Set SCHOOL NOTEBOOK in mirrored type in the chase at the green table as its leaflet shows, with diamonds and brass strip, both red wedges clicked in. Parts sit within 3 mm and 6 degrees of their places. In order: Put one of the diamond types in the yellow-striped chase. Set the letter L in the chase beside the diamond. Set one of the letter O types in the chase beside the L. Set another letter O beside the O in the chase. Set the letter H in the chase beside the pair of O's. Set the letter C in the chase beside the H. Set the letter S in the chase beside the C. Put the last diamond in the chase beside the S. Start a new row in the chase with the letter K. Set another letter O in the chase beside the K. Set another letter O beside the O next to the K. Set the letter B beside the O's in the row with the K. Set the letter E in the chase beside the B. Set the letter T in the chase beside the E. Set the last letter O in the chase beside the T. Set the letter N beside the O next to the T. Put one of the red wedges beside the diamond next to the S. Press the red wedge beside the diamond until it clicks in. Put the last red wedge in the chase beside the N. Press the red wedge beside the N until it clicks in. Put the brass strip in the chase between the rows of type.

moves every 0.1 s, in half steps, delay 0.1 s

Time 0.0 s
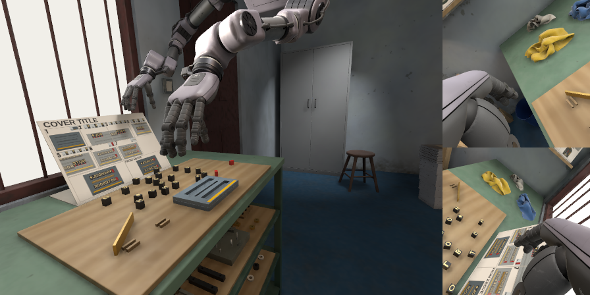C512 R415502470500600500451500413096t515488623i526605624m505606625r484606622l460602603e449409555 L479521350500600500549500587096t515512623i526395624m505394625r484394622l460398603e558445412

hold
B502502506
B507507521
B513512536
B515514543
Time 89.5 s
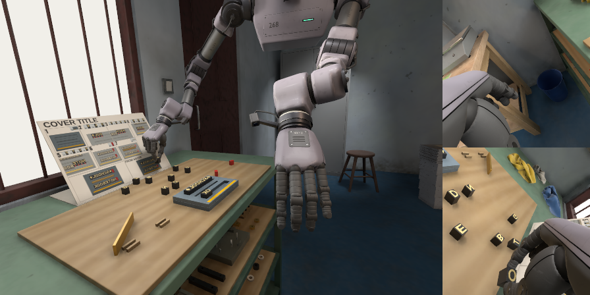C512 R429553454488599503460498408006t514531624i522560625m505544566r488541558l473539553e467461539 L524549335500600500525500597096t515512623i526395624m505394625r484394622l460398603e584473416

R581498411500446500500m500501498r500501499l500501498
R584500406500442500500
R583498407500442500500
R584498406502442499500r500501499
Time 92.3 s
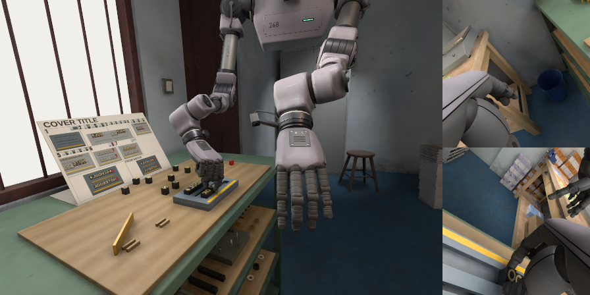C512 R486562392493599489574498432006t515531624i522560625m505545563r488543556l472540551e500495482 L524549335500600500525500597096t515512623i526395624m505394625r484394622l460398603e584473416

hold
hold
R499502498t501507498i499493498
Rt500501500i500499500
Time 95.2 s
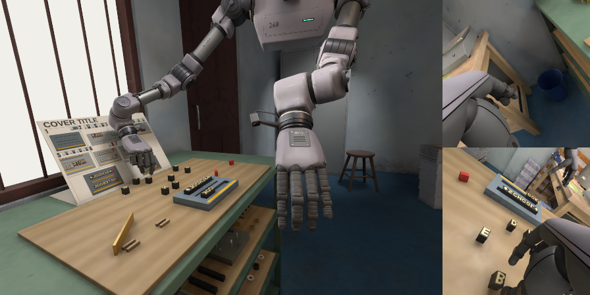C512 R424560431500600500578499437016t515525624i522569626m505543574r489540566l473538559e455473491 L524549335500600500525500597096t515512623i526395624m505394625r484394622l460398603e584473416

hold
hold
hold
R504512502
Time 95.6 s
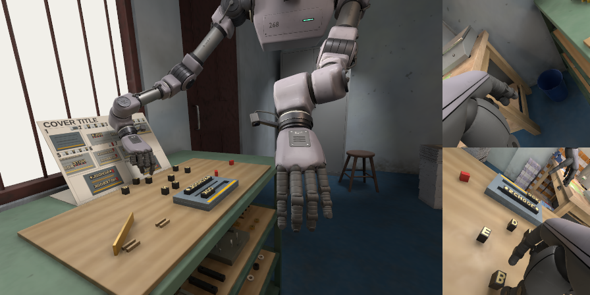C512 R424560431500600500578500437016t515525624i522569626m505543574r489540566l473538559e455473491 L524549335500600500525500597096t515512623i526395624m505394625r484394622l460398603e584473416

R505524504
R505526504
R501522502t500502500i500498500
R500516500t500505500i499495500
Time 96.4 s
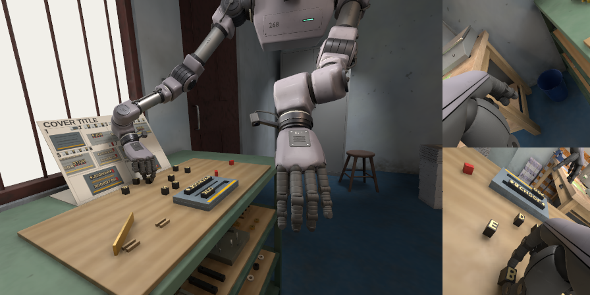C512 R425566432500600500578500437008t515530625i522563626m505543574r489540566l473538559e458475485 L524549335500600500525500597096t515512623i526395624m505394625r484394622l460398603e584473416

Rt500503499i500496499
Rt501508498i500492497m500500499r500500498l500500499
Rt501512496i499488495m500500497r500500497l500500497
Rt502513496i499488495
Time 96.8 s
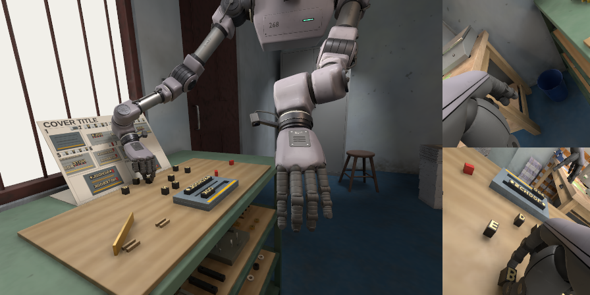C512 R425566432500600500578500437006t514531624i522561626m505543573r489540565l473538558e458475485 L524549335500600500525500597096t515512623i526395624m505394625r484394622l460398603e584473416

R500498500t502514496i499487495m500500497r500500497
R499484498t503514496m500500497r500500497l500500498
R499468498m500500497l500500498
R502452499m500500497r500500497l500500498
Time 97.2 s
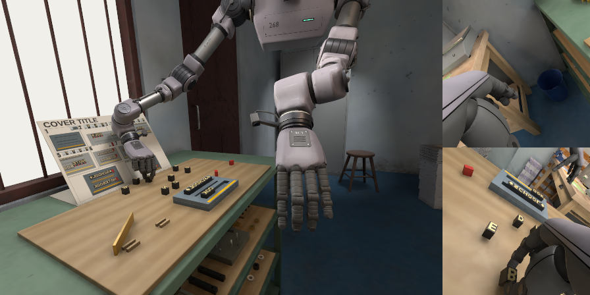C512 R425564432500600500578500437005t513532624i522560625m505543569r489540561l473538555e457475487 L524549335500600500525500597096t515512623i526395624m505394625r484394622l460398603e584473416

R509444496m500500497l500501498
R531452481t504513496m500500497r500501497l500501498
R556466468
R579484455m500501498l500501498
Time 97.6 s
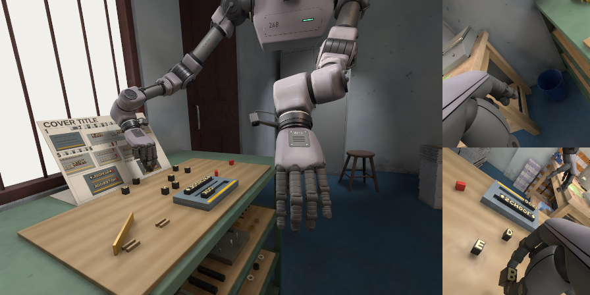C512 R429554429499600500578501437005t514532624i522560625m505543565r488541558l473539553e454471498 L524549335500600500525500597096t515512623i526395624m505394625r484394622l460398603e584473416

R593494444m500501498r500501499
R598500441
R603500440
R601500441m500501499r500501499l500501500
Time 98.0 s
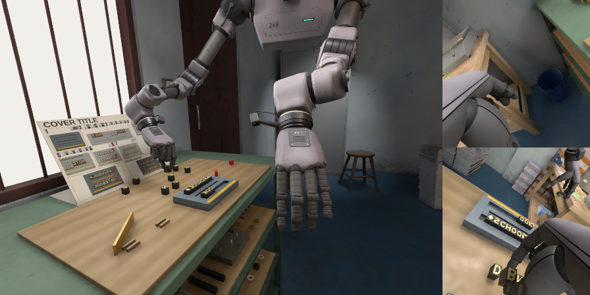C512 R450552417500600500578500437006t514532624i522560625m505544563r488542556l472539551e463478499 L524549335500600500525500597096t515512623i526395624m505394625r484394622l460398603e584473416

R601500438
R598502441
R598504444
R590512447
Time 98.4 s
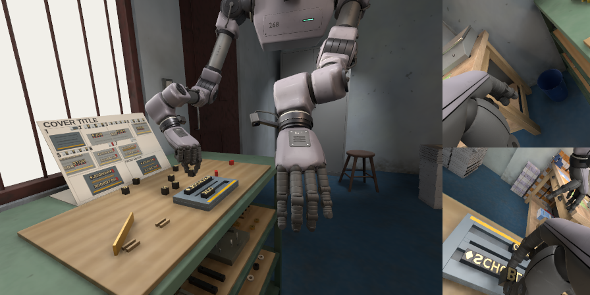C512 R472553404500600500578500437006t514532624i522560625m505545562r488543556l472540551e480489491 L524549335500600500525500597096t515512623i526395624m505394625r484394622l460398603e584473416

R578520454500498500500
R551520469
R526514485
R508508497
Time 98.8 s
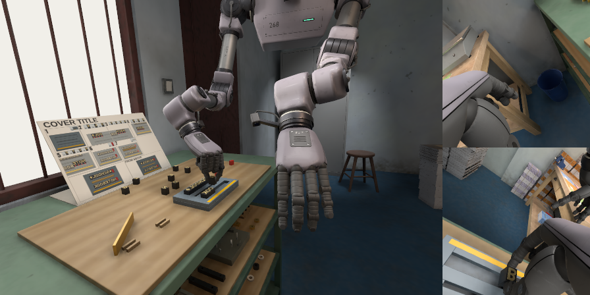C512 R487557396500600500578500438006t514532624i522560625m505545562r488543556l472540551e497494481 L524549335500600500525500597096t515512623i526395624m505394625r484394622l460398603e584473416

hold
hold
hold
hold
R500500500500502500500
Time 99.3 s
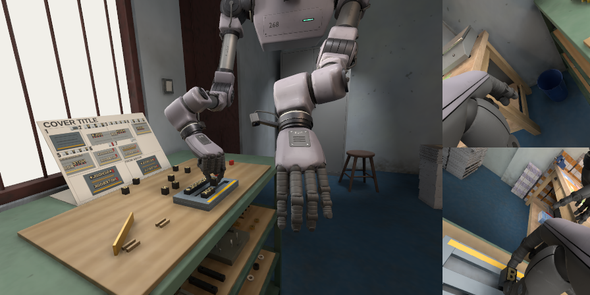C512 R488557396500600500578500438006t514532624i522560625m505545562r488543556l472540551e498495481 L524549335500600500525500597096t515512623i526395624m505394625r484394622l460398603e584473416

R499504498500506500500
R499508498500510500500
R500510500500508500500
R500510500500504500500
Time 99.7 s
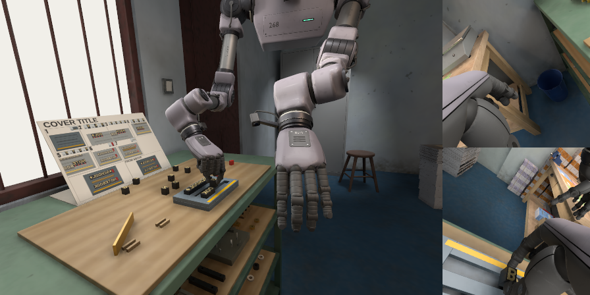C512 R487558395500600500575500434006t514532624i522560625m505545562r488543556l472540551e498495481 L524549335500600500525500597096t515512623i526395624m505394625r484394622l460398603e584473416

R500510500
R499510498
R499512498
R500510497
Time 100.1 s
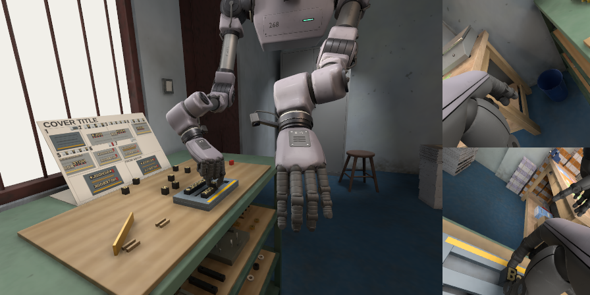C512 R487561395500600500574500433006t514532624i522560625m505545562r488543556l472540551e499495481 L524549335500600500525500597096t515512623i526395624m505394625r484394622l460398603e584473416

R500508497
R498508497
hold
hold
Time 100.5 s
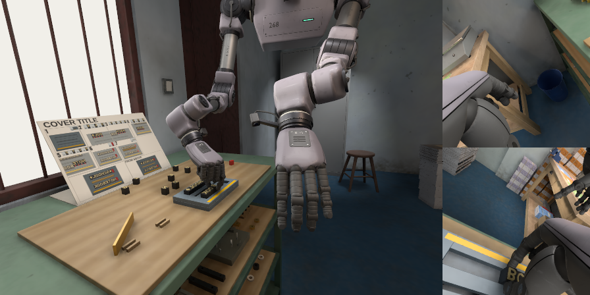C512 R487563395500600500574500433006t514532624i522560625m505545562r488543556l472540551e499495480 L524549335500600500525500597096t515512623i526395624m505394625r484394622l460398603e584473416

R500500500
hold
Rt503510498i499490497
R499500498t501503499i500497499
R499502498t500499500i500501500
hold
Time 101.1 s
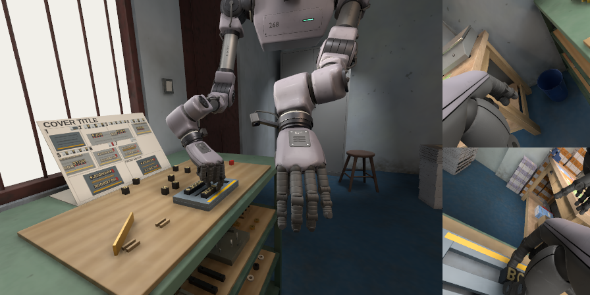C512 R487563395500600500574500433007t515531624i522561626m505545562r488543556l472540551e499495479 L524549335500600500525500597096t515512623i526395624m505394625r484394622l460398603e584473416

Ri500501500
Rt500499500i500501500
R500496500t500497500i500503500
R500486500t500494500i501507500m500499503r500499503l500499502
R498476501m500498507r500498506l500499504
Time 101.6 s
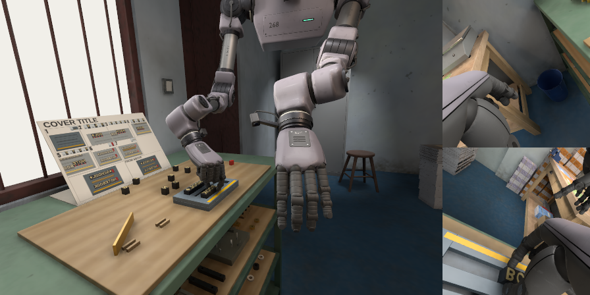C512 R487563395500600500574500433011t514529624i522563626m505545562r488543556l472540551e499495479 L524549335500600500525500597096t515512623i526395624m505394625r484394622l460398603e584473416

R497466502t500498500i500503500m500498507r500497507l500499504
R493458508m500499507r500499506l500499505
R475462524m500500505r500500504
R455474544502498499500r500500503l500499503
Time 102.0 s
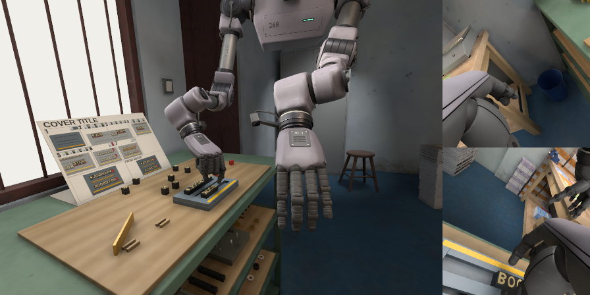C512 R486556395500600500574500433016t514524624i522568626m505543570r489540563l473539556e497495482 L524549335500600500525500597096t515512623i526395624m505394625r484394622l460398603e584473416

R434488562m500501502l500499502
R422498572500496500500r500500501
R418500577m500500501
R418500577500498500500
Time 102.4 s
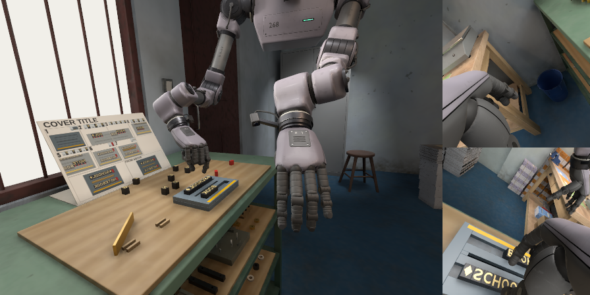C512 R473552408500600500576500434016t515525624i522568626m505544574r489540566l473538559e482490495 L524549335500600500525500597096t515512623i526395624m505394625r484394622l460398603e584473416

R415504580500496500500
R418510577
R425520570499498498500
R436532558
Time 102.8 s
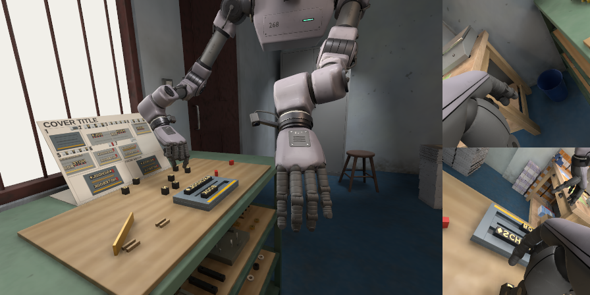C512 R454553425499600500577500436016t515525624i522568626m505543574r489540566l473538559e464477508 L524549335500600500525500597096t515512623i526395624m505394625r484394622l460398603e584473416

R459534539500498500500
R480526520
R493514508
hold
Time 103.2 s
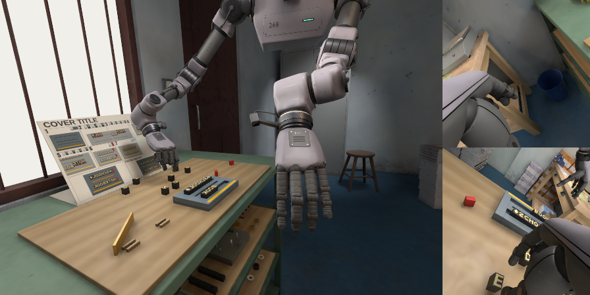C512 R445560434500600499578500437016t515525624i522568626m505543574r489540566l473538559e460474508 L524549335500600500525500597096t515512623i526395624m505394625r484394622l460398603e584473416

hold
hold
R504512502502500499500
R506524505
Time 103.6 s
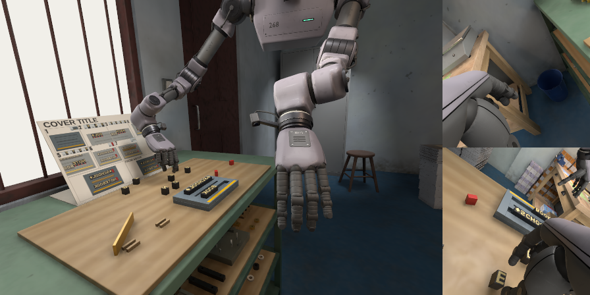C512 R444560434500600500578500437016t515525624i522568626m505543574r489540566l473538559e460474508 L524549335500600500525500597096t515512623i526395624m505394625r484394622l460398603e584473416

R505526504
R501522502t501502500i500498500
R499514498t501505500i500495500
R502510499t500505500
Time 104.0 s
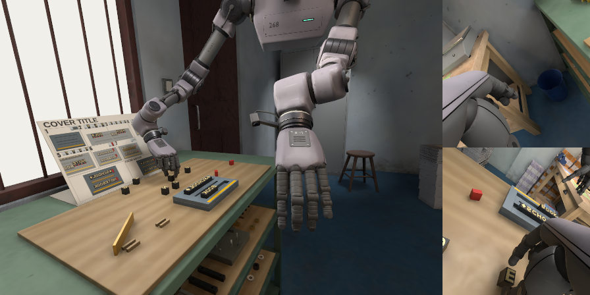C512 R445566435501600500578500437015t515526624i522567626m505543574r489540566l473538559e463477506 L524549335500600500525500597096t515512623i526395624m505394625r484394622l460398603e584473416

Rt500504500i500495500
Rt500504500i500496500
Rt500502499i500498499
Rt501506498i500494498m500500498r500500498l500500499
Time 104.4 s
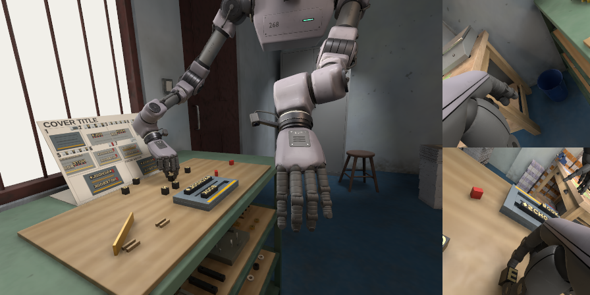C512 R445566435501600500578500437008t515530625i522562626m505543574r489540566l473538559e464478505 L524549335500600500525500597096t515512623i526395624m505394625r484394622l460398603e584473416

Rt501510497i499490496m500500497r500500497l500500497
Rt501511497i499489496m500500497r500500497
R499496498t501511497i499489496m500500497r500500497
R499484498t502511497m500500497r500500497l500500498
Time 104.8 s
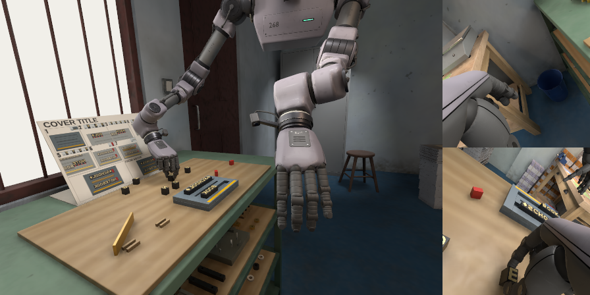C512 R445566435500600500578500437006t514531624i522561625m505543571r489540563l473538557e464478505 L524549335500600500525500597096t515512623i526395624m505394625r484394622l460398603e584473416

R500470500m500500497r500500497l500500498
R502454499m500500497r500500497l500500498
R508444494m500500497r500501497l500501498
R526452481
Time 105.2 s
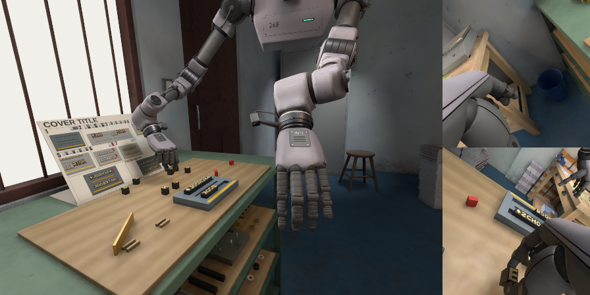C512 R446559435500600500578500437006t514531624i522561625m505544568r489540559l473538554e461474508 L524549335500600500525500597096t515512623i526395624m505394625r484394622l460398603e584473416

R547464462t503511497m500500497r500501498l500501498
R568482444
R580496434
R587500429m500501498r500501499l500501499
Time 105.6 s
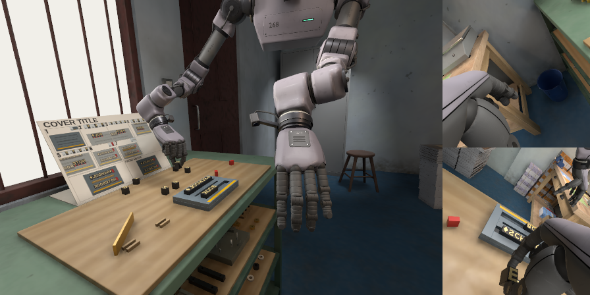C512 R457552425500600500578500437006t514531624i522561625m505544564r488541557l473539552e463476509 L524549335500600500525500597096t515512623i526395624m505394625r484394622l460398603e584473416

R588500428
R586502428
R584504429
R579512435
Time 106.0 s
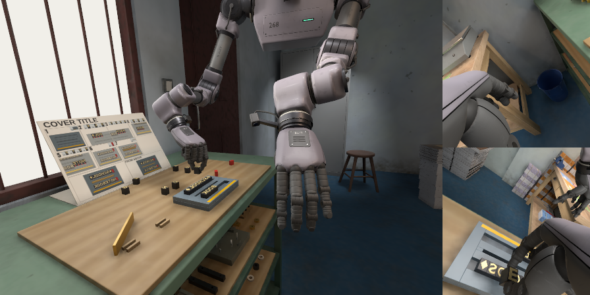C512 R476553410501600500578500437006t514531624i522561625m505545563r488542556l472540551e482489498 L524549335500600500525500597096t515512623i526395624m505394625r484394622l460398603e584473416

R568520444
R543520465
R524514482
R508508494
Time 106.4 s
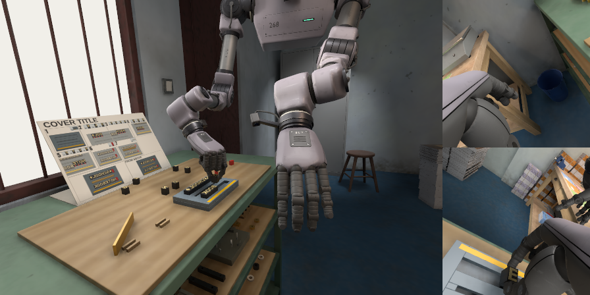C512 R489557399501600501578500437006t514531624i522561625m505545563r488542556l472540551e498495485 L524549335500600500525500597096t515512623i526395624m505394625r484394622l460398603e584473416

hold
hold
hold
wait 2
R498502501501502502500
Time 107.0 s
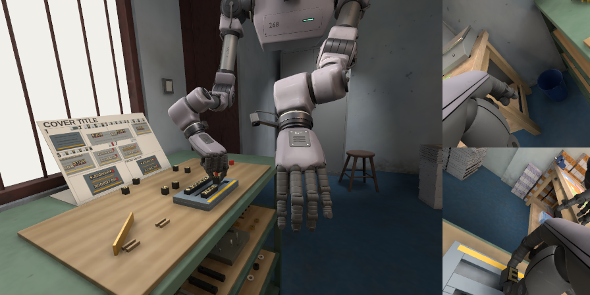C512 R490557399500600500578500437006t514531624i522561625m505545563r488542556l472540551e499495484 L524549335500600500525500597096t515512623i526395624m505394625r484394622l460398603e584473416

R500506503501508502500
R501508502500508500500
R501510502
R500512500500502500500
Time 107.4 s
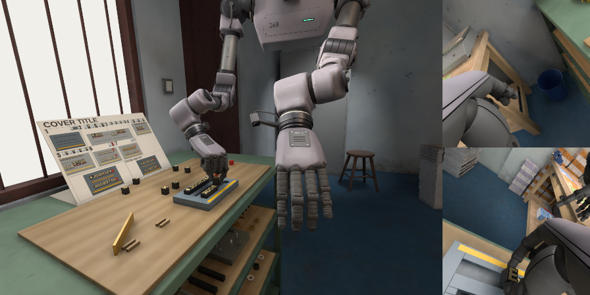C512 R489559399500600501575501434006t514531624i522561625m505545563r488542556l472540551e500495485 L524549335500600500525500597096t515512623i526395624m505394625r484394622l460398603e584473416

R500510500
R499510498
R499510498
R500510497
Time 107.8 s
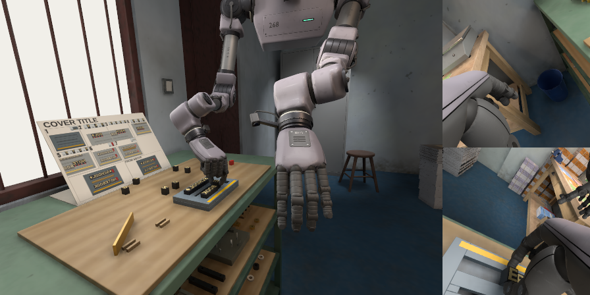C512 R489561399500600501575501433006t514532624i522561625m505545563r488542556l472540551e500495485 L524549335500600500525500597096t515512623i526395624m505394625r484394622l460398603e584473416

R499510496
R501498502
hold
hold
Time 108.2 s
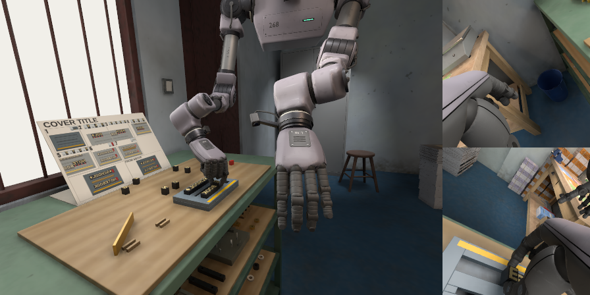C512 R489561399500600501575501433006t514532624i522561625m505545563r488542556l472540551e500495484 L524549335500600500525500597096t515512623i526395624m505394625r484394622l460398603e584473416

hold
hold
Rt504511497r500501500l500501499
hold
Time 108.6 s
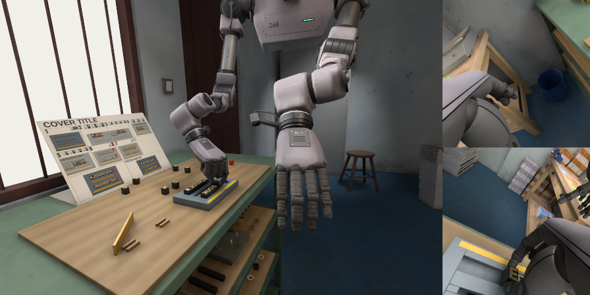C512 R489562399500600501575501433006t515532624i522561625m505545563r488542556l472540551e500495484 L524549335500600500525500597096t515512623i526395624m505394625r484394622l460398603e584473416

R500498500
R499496498
R500494500
R500494500
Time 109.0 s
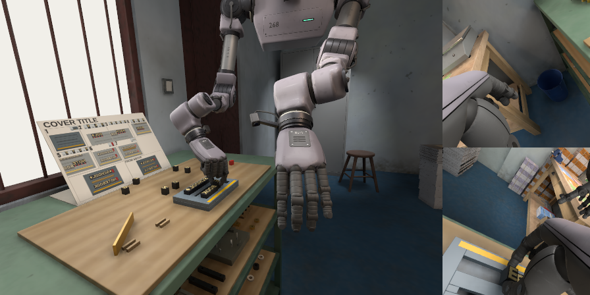C512 R489561399500600501575501433006t516531624i522561625m505545563r488543556l472541551e500495484 L524549335500600500525500597096t515512623i526395624m505394625r484394622l460398603e584473416

hold
hold
R499500498498498497500
R499502498494492489500t501511497
